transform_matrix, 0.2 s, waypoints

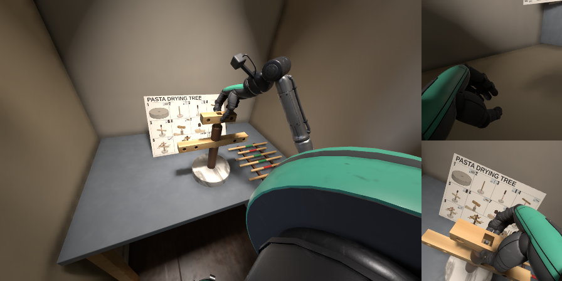R 411 -430 303, 15 30 -94, 91 -40 2, 27, tips 15 25 124, 23 66 125, 7 66 125, -10 43 56, -22 42 51. L 521 17 673, 49 59 -64, -68 72 15, 20, tips 15 -30 125, 21 -64 125, 4 -64 125, -12 -65 122, -28 -67 109. Base. Head -45 31. Camera 127 -64 532, 52 -61 -60, -70 -70 10
right matrix: 0.375 0.915 0.153 0.411 0.865 -0.404 0.297 -0.430 0.333 0.021 -0.943 0.303; gripper: 0.027; thumb: 0.015 0.025 0.124; index: 0.023 0.066 0.125; middle: 0.007 0.066 0.125; ring: -0.010 0.043 0.056; little: -0.022 0.042 0.051
left matrix: -0.551 -0.679 0.485 0.521 -0.363 0.719 0.593 0.017 -0.751 0.150 -0.643 0.673; gripper: 0.020; thumb: 0.015 -0.030 0.125; index: 0.021 -0.064 0.125; middle: 0.004 -0.064 0.125; ring: -0.012 -0.065 0.122; little: -0.028 -0.067 0.109
base: 0.000 0.000 0.000
head: -0.792 0.545

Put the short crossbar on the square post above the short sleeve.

right matrix: 0.375 0.915 0.153 0.410 0.865 -0.404 0.297 -0.430 0.333 0.021 -0.943 0.298; gripper: 0.012; thumb: 0.017 0.042 0.120; index: 0.022 0.058 0.122; middle: 0.006 0.058 0.123; ring: -0.010 0.043 0.055; little: -0.021 0.042 0.051
left thumb: 0.015 -0.029 0.125; index: 0.021 -0.065 0.126; little: -0.027 -0.068 0.109
